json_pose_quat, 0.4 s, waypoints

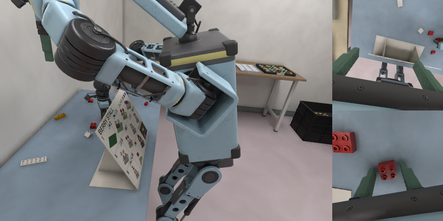R 472 -238 20, 1 1 -100, 45 -89 0, 49. L 464 180 501, 0 0 -100, 2 -100 0, 110. Base. Camera 126 827 681, -1 -88 -47, -99 -3 9
{"right": {"position": [0.472, -0.238, 0.020], "rotation": [0.002, -0.973, -0.229, -0.003], "gripper": 0.049}, "left": {"position": [0.464, 0.180, 0.501], "rotation": [0.000, -1.000, -0.010, 0.001], "gripper": 0.110}, "base": [0.000, 0.000, 0.000]}

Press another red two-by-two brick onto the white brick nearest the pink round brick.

{"right": {"gripper": 0.009}}
